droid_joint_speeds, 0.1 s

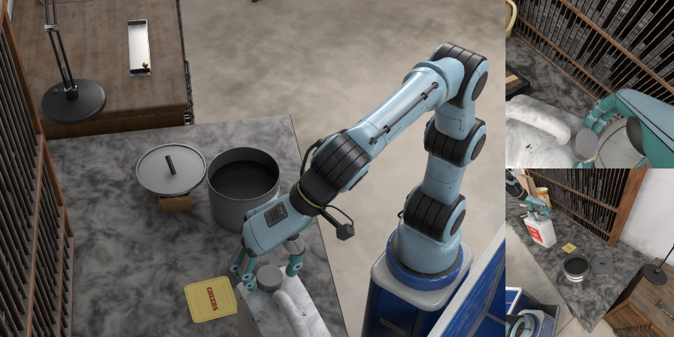R joints -89 -4 14 72 -22 68 40, 320 597 265, -1 0 -100, 62 78 -1, 55, tips 17 19 148, 28 92 150, 7 93 149, -11 48 76, -25 46 68. Camera -149 1245 1378, 42 -54 -72, -80 -60 -2

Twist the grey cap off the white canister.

[-0.21, 0.45, -0.11, -0.43, -0.46, 1.15, 1.59, 0.52, 0.000, 0.000, 0.000, 0.000, 0.000, 0.000, 0.000, 0.000, 0.000, 0.000, 0.000, 0.009, 0.000, 0.000, 0.000]
